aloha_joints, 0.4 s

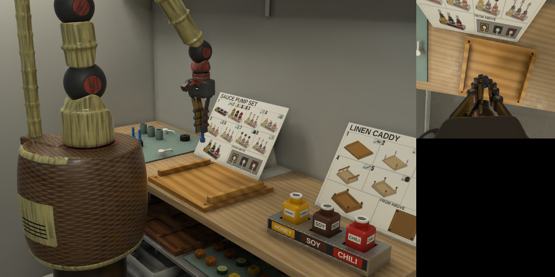R joints 20 -4 40 109 3 33 -17, 447 -141 214, 5 1 -100, -9 -100 -1, 9. Torso joints 342. Base. Camera -938 -1148 664, 78 56 -28, 58 -82 0
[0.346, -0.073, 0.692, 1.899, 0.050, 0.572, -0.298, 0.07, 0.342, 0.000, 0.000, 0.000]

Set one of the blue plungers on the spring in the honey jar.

[0.580, -0.057, 0.682, 1.877, 0.032, 0.590, -0.438, 0.05, 0.342, 0.000, 0.000, 0.000]
